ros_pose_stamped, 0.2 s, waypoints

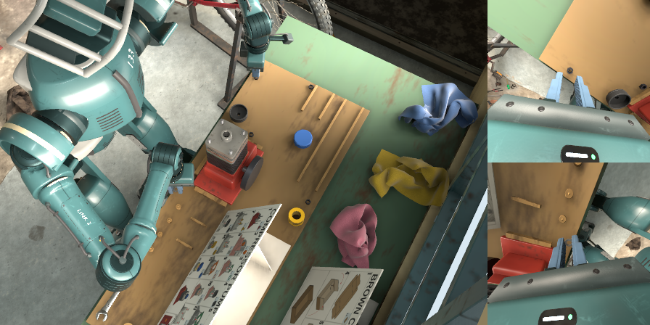R 269 -56 65, 0 0 -100, -88 -48 0, 14. L 278 375 65, -1 0 -100, 41 -91 -1, 25. Base. Camera 750 -527 1696, -20 35 -91, 87 48 -1
right_pose: {position: {x: 0.2688, y: -0.0556, z: 0.0651}, orientation: {x: 0.861, y: -0.509, z: -0.002, w: 0.000}}
right_gripper: {position: 0.0138}
left_pose: {position: {x: 0.2783, y: 0.3749, z: 0.0654}, orientation: {x: -0.978, y: -0.209, z: 0.004, w: 0.003}}
left_gripper: {position: 0.0248}
base: {forward: 0.0000, left: 0.0000, turn_left: 0.000}

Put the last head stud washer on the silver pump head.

right_pose: {position: {x: 0.2835, y: -0.0488, z: 0.1241}, orientation: {x: 0.861, y: -0.508, z: -0.002, w: 0.000}}
right_gripper: {position: 0.0000}
left_pose: {position: {x: 0.2784, y: 0.3750, z: 0.0654}, orientation: {x: -0.978, y: -0.210, z: 0.004, w: 0.003}}
